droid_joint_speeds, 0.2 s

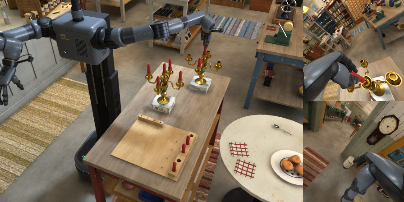R joints 79 45 -47 90 -123 91 -127, 606 -26 423, 0 0 -100, 100 0 0, 96, tips 17 -13 122, 29 106 123, 6 107 125, -18 107 121. L joints -40 109 -128 74 45 55 -137, -357 687 348, 1 0 -100, 97 24 1, 11, tips 17 -33 124, 25 -59 125, 6 -61 124, -14 -43 57. Torso joints 795. Base. Camera 1306 944 1205, -72 -28 -63, -36 93 0

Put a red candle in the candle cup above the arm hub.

[0.00, 0.00, 0.00, 0.00, 0.00, 0.00, 0.00, 0.00, 0.000, 0.000, 0.000, 0.000, 0.000, 0.000, 0.000, 0.000, 0.000, 0.000, 0.000, 0.000, 0.03, -0.03, 0.03, 0.01, -0.02, -0.07, 0.03, 1.00, 0.000, 0.000, 0.000, 0.000, 0.000, 0.000, 0.000, 0.000, 0.000, 0.000, 0.000, 0.000, 0.000, 0.000, 0.000, 0.00]
